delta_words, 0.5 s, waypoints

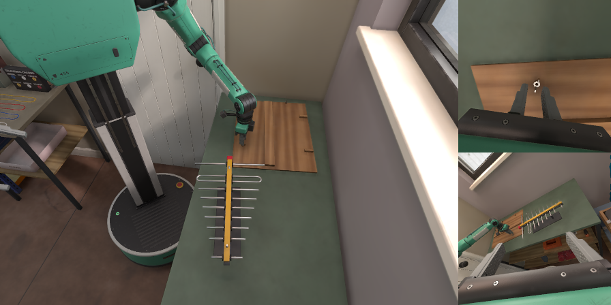R -474 437 355, 87 47 14, -8 41 -91, 110. L 69 856 820, 0 100 -1, 31 1 95, 25. Base. Camera 908, 0 76 65, 100 -1 0

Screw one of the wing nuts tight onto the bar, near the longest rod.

R near 1 L right 1 down 3 away 3 tipaway 0 B500500500
